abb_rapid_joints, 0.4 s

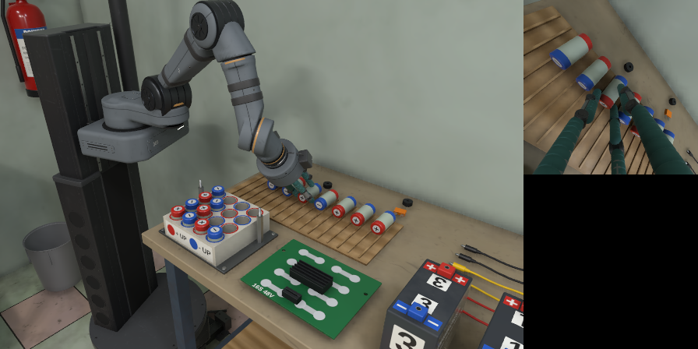R joints 9 14 42 119 53 53 -77, 583 31 30, 22 62 -75, 25 71 66, 39. Torso joints 751. Base. Camera 816 -867 563, -33 82 -46, 93 37 0
MoveAbsJ [9.1,13.7,42.3,118.6,52.9,53.0,-76.9], vmax, fine, tool0;
g_MoveTo 39.0;
Set_torso [750.9];
Set_base [0.0,0.0,0.0];

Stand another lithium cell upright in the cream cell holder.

MoveAbsJ [9.1,13.6,41.9,118.7,52.5,53.1,-76.5], vmax, fine, tool0;
g_MoveTo 27.7;
Set_base [0.0,0.1,0.0];
